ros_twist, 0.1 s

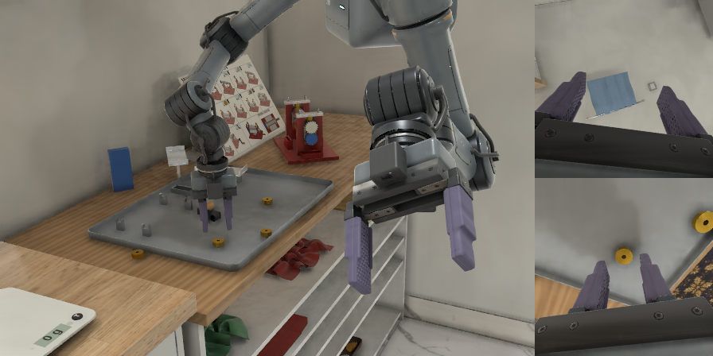R 343 -77 909, 0 0 -100, -100 -4 0, 42. L 161 702 1208, 19 82 -54, -77 47 44, 94. Base. Camera 331 1212 1499, -8 -93 -35, -99 10 -4

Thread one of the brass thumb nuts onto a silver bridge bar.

right_twist: {linear: {x: 0.003, y: 0.004, z: -0.073}, angular: {x: 0.00, y: 0.00, z: 0.00}}
right_gripper: {position: 0.042}
left_twist: {linear: {x: 0.000, y: 0.000, z: 0.000}, angular: {x: 0.00, y: 0.00, z: 0.00}}
left_gripper: {position: 0.094}
cmd_vel: {linear: {x: 0.000, y: 0.000}, angular: {z: 0.00}}
